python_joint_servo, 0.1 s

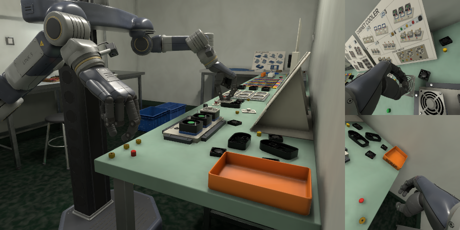R joints 84 60 -61 104 61 -86 4, 450 -415 100, 0 0 -100, 100 0 0, 23, tips 15 28 124, 24 66 126, 6 66 125, -10 40 66, -22 39 59. L joints 28 92 -90 99 55 -97 100, 525 124 96, 1 1 -100, -86 -51 -1, 10, tips 15 -33 124, 24 -57 125, 7 -59 125, -10 -43 56, -22 -42 51. Torso joints 476. Base. Camera 775 -791 267, -45 85 -26, 88 47 0
right.servo_j([1.470, 1.056, -1.058, 1.822, 1.065, -1.493, 0.067])
right.gripper.move(0.023)
right.move_thumb(0.015, 0.028, 0.124)
right.move_index(0.024, 0.066, 0.126)
right.move_middle(0.006, 0.066, 0.125)
right.move_ring(-0.010, 0.040, 0.066)
right.move_little(-0.022, 0.039, 0.059)
left.servo_j([0.486, 1.604, -1.577, 1.721, 0.958, -1.686, 1.740])
left.gripper.move(0.010)
left.move_thumb(0.015, -0.033, 0.124)
left.move_index(0.024, -0.057, 0.125)
left.move_middle(0.007, -0.059, 0.125)
left.move_ring(-0.010, -0.043, 0.056)
left.move_little(-0.022, -0.042, 0.051)
torso.move(0.476)
base.move(0.000, 0.000, 0.000)

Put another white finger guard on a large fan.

right.servo_j([1.470, 1.055, -1.059, 1.822, 1.065, -1.493, 0.066])
right.move_index(0.024, 0.066, 0.125)
right.move_little(-0.021, 0.039, 0.060)
left.servo_j([0.321, 1.600, -1.565, 1.670, 0.973, -1.763, 1.824])
left.gripper.move(0.000)
left.move_thumb(0.016, -0.043, 0.121)
left.move_index(0.023, -0.052, 0.123)
left.move_middle(0.006, -0.053, 0.123)
left.move_little(-0.022, -0.042, 0.052)
